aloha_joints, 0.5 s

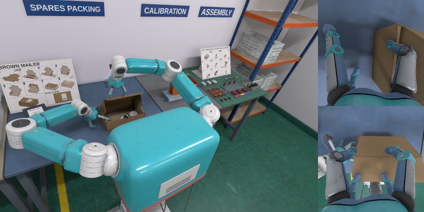R joints 111 21 -67 81 -95 97 39, 478 45 1052, 37 -1 -93, -68 -68 -26, 84, tips 0 -49 123, 49 0 123, 0 48 123, -49 0 123. L joints 75 61 -79 106 -102 44 25, 522 151 832, 33 -45 -83, 67 -51 54, 87, tips 0 50 123, 90 0 114, 0 -50 123, -98 0 107. Torso joints 360. Base. Camera -344 338 1663, 62 -47 -63, -51 -85 14
[1.308, 1.056, -1.374, 1.855, -1.772, 0.760, 0.438, 0.69, 0.000, 0.050, 0.123, 0.090, 0.000, 0.114, 0.000, -0.050, 0.123, -0.098, 0.000, 0.107, 1.938, 0.366, -1.172, 1.409, -1.665, 1.692, 0.689, 0.66, 0.000, -0.049, 0.123, 0.049, 0.000, 0.123, 0.000, 0.048, 0.123, -0.049, 0.000, 0.123, 0.360, 0.000, 0.000, 0.000]

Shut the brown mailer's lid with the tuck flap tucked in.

[1.304, 1.053, -1.382, 1.857, -1.808, 0.759, 0.449, 0.69, 0.000, 0.050, 0.123, 0.094, 0.000, 0.110, 0.000, -0.050, 0.123, -0.090, 0.000, 0.114, 1.881, 0.368, -1.228, 1.627, -1.744, 1.658, 0.895, 0.67, 0.000, -0.049, 0.123, 0.049, 0.000, 0.124, 0.000, 0.049, 0.123, -0.049, 0.000, 0.123, 0.359, 0.000, 0.000, 0.000]
